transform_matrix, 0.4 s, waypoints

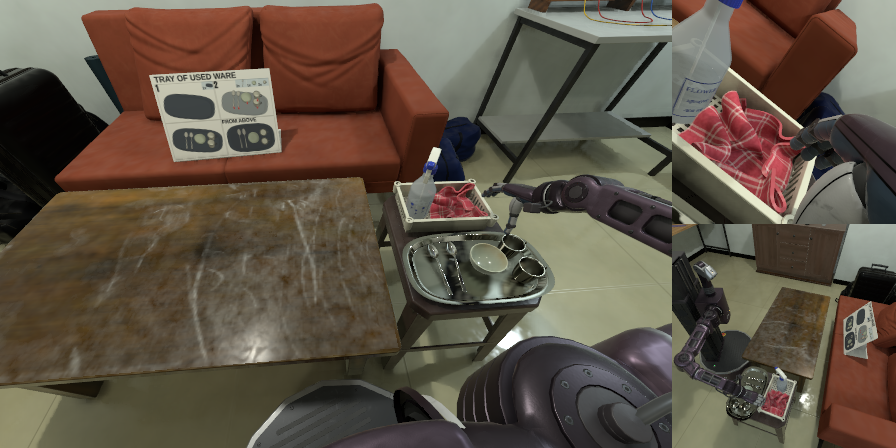R 360 -580 112, 15 8 -99, 94 -31 12, 81, tips 12 -18 99, 18 96 100, 3 97 101, -11 98 98, -23 95 80. Base. Head -24 49. Camera 121 -35 571, 60 -27 -75, -41 -91 0
matrix: 0.296 0.944 0.146 0.360 0.948 -0.310 0.077 -0.580 0.118 0.115 -0.986 0.112; gripper: 0.081; thumb: 0.012 -0.018 0.099; index: 0.018 0.096 0.100; middle: 0.003 0.097 0.101; ring: -0.011 0.098 0.098; little: -0.023 0.095 0.080
base: 0.000 0.000 0.000
head: -0.420 0.851

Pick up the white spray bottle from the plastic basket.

matrix: 0.495 0.692 0.526 0.418 0.737 -0.655 0.167 -0.595 0.460 0.305 -0.834 0.130; thumb: 0.013 -0.018 0.099; little: -0.024 0.095 0.080
base: 0.000 0.000 0.001
